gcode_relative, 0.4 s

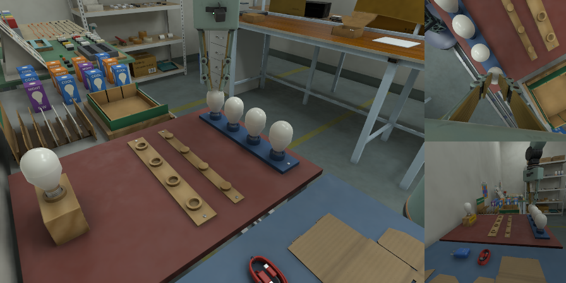R 341 -678 137, 0 0 -100, 77 -64 0, 29. Base. Camera 813 -87 436, -51 -65 -57, -79 61 0

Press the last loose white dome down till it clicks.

G91 G1 X-0.6 Y-0.2 Z0.3 A-0.1 B0.0 C0.0 S15.7
